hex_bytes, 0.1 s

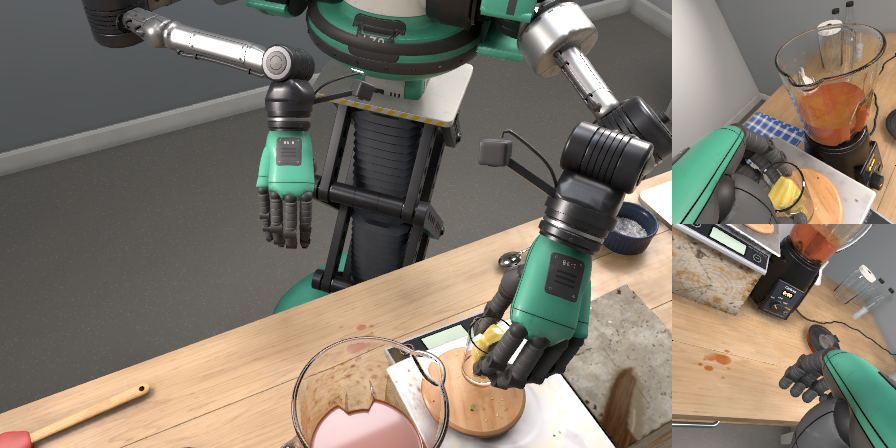R -51 664 637, 0 100 0, -1 0 -100, 63, tips 15 8 124, 21 86 125, 4 86 125, -12 87 122, -28 88 109. L 156 561 358, -33 94 6, 15 -1 99, 37, tips 15 -20 124, 21 -72 126, 3 -72 126, -12 -65 122, -28 -67 109. Camera 822, 0 73 69, 100 0 0

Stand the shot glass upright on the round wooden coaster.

8008008008008008005938008008008008008008008008008008008008008008007F67FF819800800800C59800800800800800800800800800800800800800800800
